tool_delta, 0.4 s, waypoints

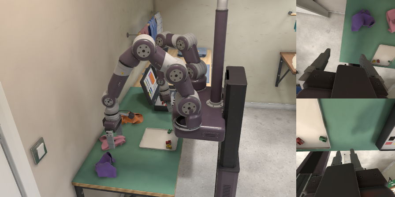R 101 914 1554, 24 97 -5, 5 4 100, 30. L -197 749 1014, 0 100 0, 24 0 97, 94. Base. Camera 1040, -3 47 88, 100 6 0

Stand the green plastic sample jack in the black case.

R506445507481473455500 L500500500500500500500
